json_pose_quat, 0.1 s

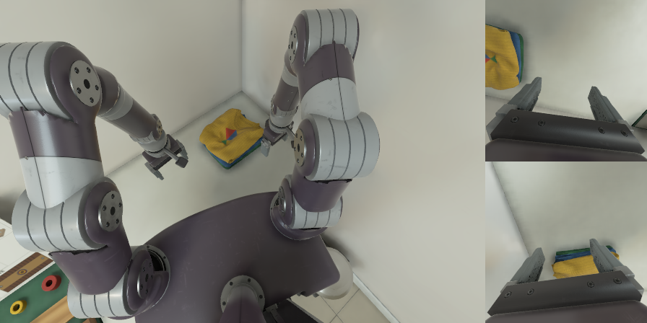R 333 -282 160, -1 0 -100, -35 94 0, 88. L 368 82 199, 0 0 -100, -39 92 -1, 91. Base. Camera -1 -24 871, 40 -16 -90, -37 -93 0
{"right": {"position": [0.333, -0.282, 0.160], "rotation": [0.003, 0.176, -0.984, -0.001], "gripper": 0.088}, "left": {"position": [0.368, 0.082, 0.199], "rotation": [0.002, -0.199, 0.980, -0.003], "gripper": 0.091}, "base": [0.000, 0.000, 0.000]}

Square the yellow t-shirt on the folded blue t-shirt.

{"done": true}
